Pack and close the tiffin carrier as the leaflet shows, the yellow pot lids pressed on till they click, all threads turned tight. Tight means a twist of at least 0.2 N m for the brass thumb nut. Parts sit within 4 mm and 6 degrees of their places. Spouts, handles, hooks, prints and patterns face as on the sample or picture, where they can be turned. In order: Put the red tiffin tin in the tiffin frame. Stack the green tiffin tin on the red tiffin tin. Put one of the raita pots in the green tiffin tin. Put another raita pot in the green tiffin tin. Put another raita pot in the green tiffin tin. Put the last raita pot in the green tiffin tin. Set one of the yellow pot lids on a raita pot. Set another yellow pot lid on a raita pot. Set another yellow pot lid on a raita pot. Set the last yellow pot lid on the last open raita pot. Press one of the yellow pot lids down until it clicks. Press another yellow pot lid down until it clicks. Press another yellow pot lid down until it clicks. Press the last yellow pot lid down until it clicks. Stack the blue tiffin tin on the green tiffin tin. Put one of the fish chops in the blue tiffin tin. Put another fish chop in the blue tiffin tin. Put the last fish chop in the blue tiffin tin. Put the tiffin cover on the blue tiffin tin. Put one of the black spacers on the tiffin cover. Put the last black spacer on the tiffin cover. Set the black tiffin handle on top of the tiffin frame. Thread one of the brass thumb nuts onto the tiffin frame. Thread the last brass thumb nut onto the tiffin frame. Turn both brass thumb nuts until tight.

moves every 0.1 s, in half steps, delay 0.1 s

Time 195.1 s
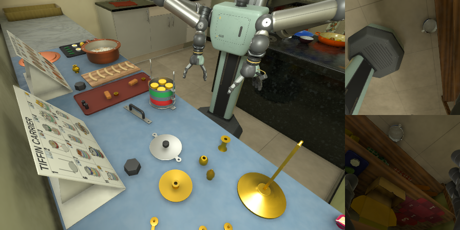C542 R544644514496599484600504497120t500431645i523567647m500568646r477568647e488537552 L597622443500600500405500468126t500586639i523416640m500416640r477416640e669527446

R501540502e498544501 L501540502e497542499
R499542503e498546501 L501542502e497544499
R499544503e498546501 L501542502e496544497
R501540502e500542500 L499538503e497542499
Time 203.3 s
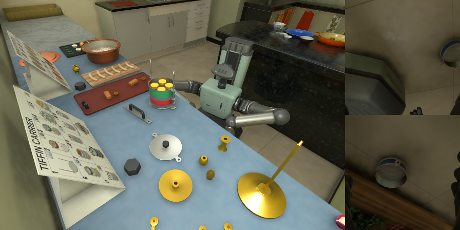C542 R540788504496599486599502486126t500423644i523576645m500576645r477576646e489683550 L597763444500600500405500468126t500586639i523416640m500416640r477416640e669670446

R476532429504536495500e515528460
R477536431504536495500e519530458
R478540433504536495500e519536458
R479544434503536496500e518540461
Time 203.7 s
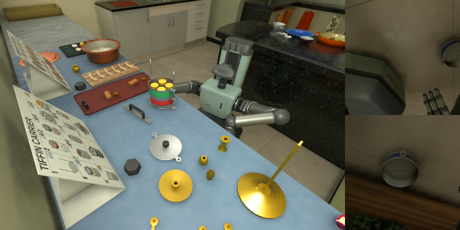C542 R535796488497600491592499460126t500415639i523584641m500584641r477583641e492690541 L597763443500600500405500468126t500585639i523416640m500416640r477416640e669670446

R481546438503534496500
R481552442504534495500
R481556447504534498500
R484562452504534498500
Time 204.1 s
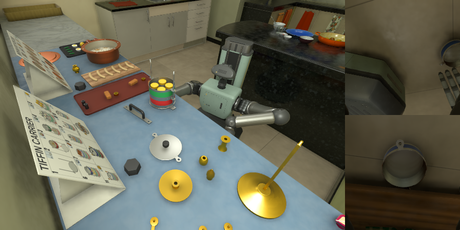C542 R531806474499600495577498437126t500414639i523584641m500584641r477584641e497700532 L597763443500600500405500468126t500586639i523416640m500416640r477416640e669670446

R486564457504534498500
R489564467504532498500
R493562479502526499500e526550477
R495556487500518500500e521542484
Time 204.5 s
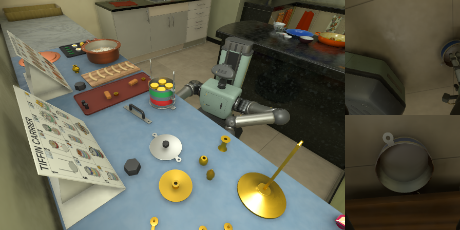C542 R528821465500600499559500419126t500414639i523584641m500584641r477584641e503713525 L597763443500600500405500468126t500585639i523416640m500416640r477416640e669670446

R497540495e514530488 L501498502
R499526498500502500500
hold
hold
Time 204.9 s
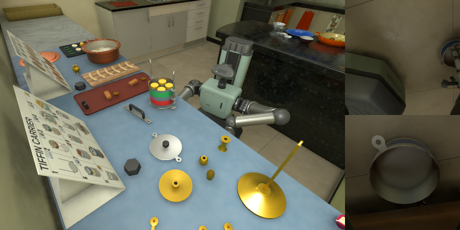C542 R527830463500600500552500414126t500414639i523584641m500584641r477584641e507719522 L597763444500600500405500468126t500586639i523416640m500416640r477416640e669670446

R500498500498500501500
hold
hold
hold
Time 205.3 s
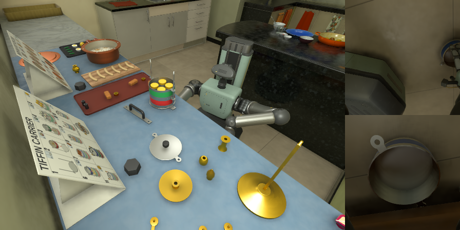C542 R527831463500600500552500414126t500414639i523584641m500584641r477584641e507719522 L597763444500600500405500468126t500586639i523416640m500416640r477416640e669670446

hold
R498500501
R496500502
hold
R499500503
hold
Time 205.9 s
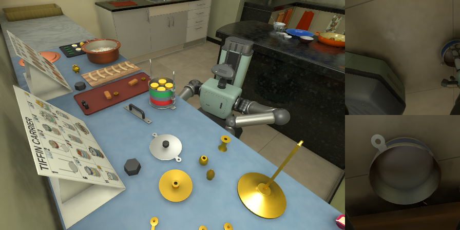C542 R527831463500600500552500414126t500414639i523584641m500584641r477584641e507719522 L597763444500600500405500468126t500586639i523416640m500416640r477416640e669670446

hold
R492504493
R482512487
R470526482
R465538476
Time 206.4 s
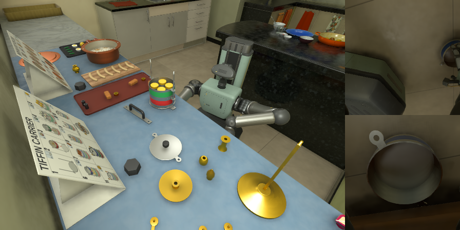C542 R525833461500600500552500414126t500414639i523584641m500584641r477584641e507721522 L597763444500600500405500468126t500586639i523416640m500416640r477416640e669670446

R474544482
R486542491
R494532497
R497520499
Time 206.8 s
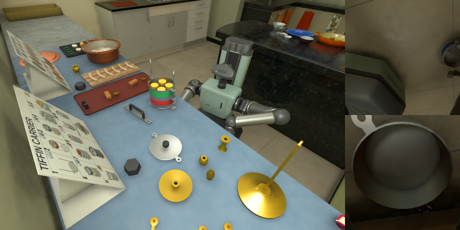C542 R520842458500600500552500414126t500414639i523584641m500584641r477584641e512728519 L597763443500600500405500468126t500586639i523416640m500416640r477416640e669670446

R500508500
hold
hold
hold
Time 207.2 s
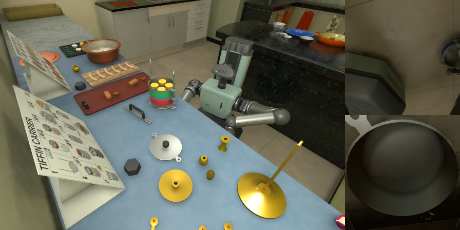C542 R519845458500600500552500414126t500414639i523584641m500584641r477584641e514731519 L597763444500600500405500468126t500586639i523416640m500416640r477416640e669670446

Rt500502501i500497502m500496502r500497502
Rt500505503i500493504m500493504r500494504
Rt500508506i500490506m500489506r500490506
Rt500509506i500488505m500489505r500489505
Rt500510505i500489503m500490503r500489503
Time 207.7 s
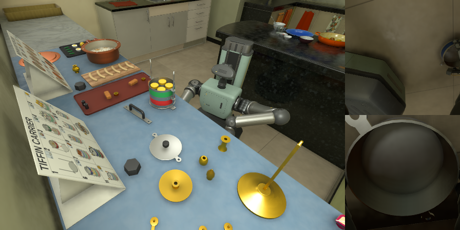C542 R519845457500600500551500414126t500418642i523577645m500577645r477577645e514731519 L597763444500600500405500468126t500585639i523416640m500416640r477416640e669670446

Rt500508502i500496501m500502499r500496501
Rt500500499i500497500
Rt500502501i500498501m500495502r500498501
Rt500506503i500494502m500488504r500493502
